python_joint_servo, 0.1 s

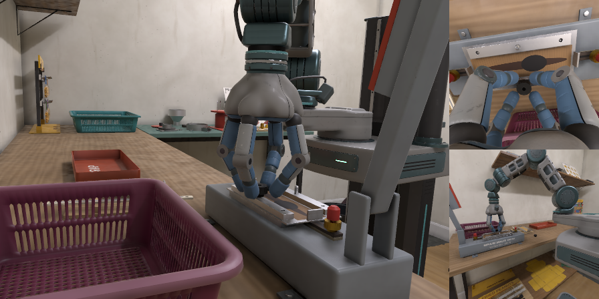R joints 8 -49 28 98 0 55 13, 534 243 100, 0 0 -100, 88 47 0, 32, tips 0 -26 157, 25 0 157, 0 25 157, -25 0 157. Torso joints 532. Camera 871 664 230, -54 -83 -15, -84 54 3
arm.servo_j([0.141, -0.855, 0.489, 1.702, 0.006, 0.953, 0.224])
arm.gripper.move(0.032)
arm.move_thumb(0.000, -0.026, 0.157)
arm.move_index(0.025, 0.000, 0.157)
arm.move_middle(0.000, 0.025, 0.157)
arm.move_ring(-0.025, 0.000, 0.157)
torso.move(0.532)

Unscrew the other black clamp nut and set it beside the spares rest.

arm.servo_j([0.097, -0.795, 0.465, 1.739, -0.001, 0.933, 0.694])
arm.move_index(0.026, 0.000, 0.157)
